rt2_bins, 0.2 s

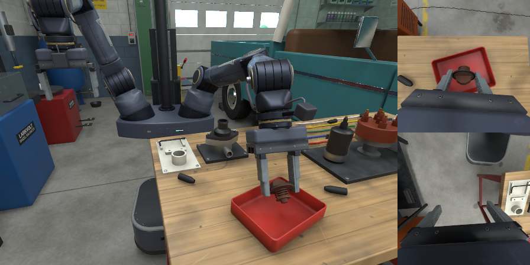R 445 -242 1037, 0 0 -100, -16 99 0, 110. L 756 249 908, 42 3 -91, 7 -100 0, 53. Base. Camera 1081 47 1187, -91 10 -41, 11 99 0

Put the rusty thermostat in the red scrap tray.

0 128 128 128 128 128 128 1 128 129 112 128 128 128 156 128 128 128
